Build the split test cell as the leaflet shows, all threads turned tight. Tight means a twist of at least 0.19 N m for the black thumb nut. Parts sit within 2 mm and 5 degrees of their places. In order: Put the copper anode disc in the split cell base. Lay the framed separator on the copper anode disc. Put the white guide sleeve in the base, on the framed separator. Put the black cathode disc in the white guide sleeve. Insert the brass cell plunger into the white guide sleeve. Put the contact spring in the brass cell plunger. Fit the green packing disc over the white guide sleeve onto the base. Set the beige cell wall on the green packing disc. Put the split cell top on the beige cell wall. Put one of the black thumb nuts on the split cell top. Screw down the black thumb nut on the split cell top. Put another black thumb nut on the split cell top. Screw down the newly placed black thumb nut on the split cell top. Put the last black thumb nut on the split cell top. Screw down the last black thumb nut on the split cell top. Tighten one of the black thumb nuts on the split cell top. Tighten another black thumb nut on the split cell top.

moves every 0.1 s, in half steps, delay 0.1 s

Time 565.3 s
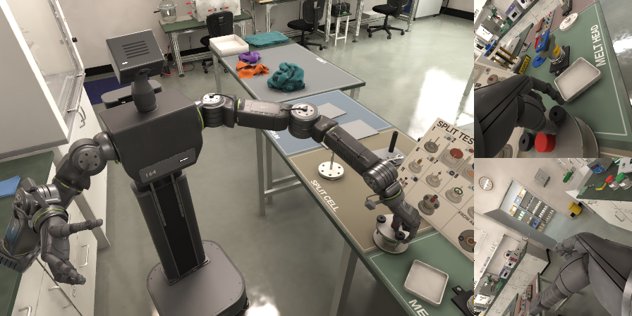C537 R423610337598495482484527405081t513490603i518589604m503590605r489590602l476588586e338663380 L606689397500600500421500562013t501478605i523443606m506462562r492465555l482467550e544630471

Lt510500499i492501499
Lt504491498i497509498
Lt501485497i501515497
Lt498485497i502515497
Lt497486497
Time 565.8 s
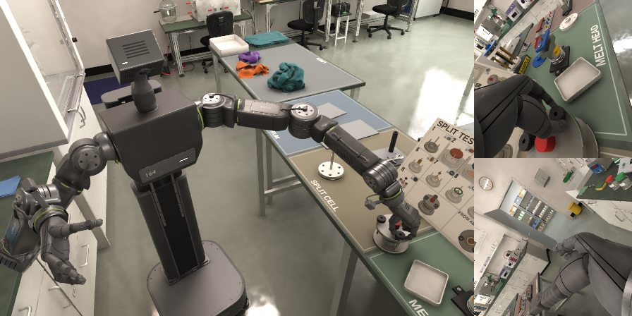C537 R423610337598495482484527405081t513490603i518589604m503590605r489590602l476588586e338663380 L606689397500600500421500562012t513478604i513445605m506462562r492465555l482467550e544630471

Li503514496
Lt497485496
Li504515495
Lt498483496
Lt498483497i503515496
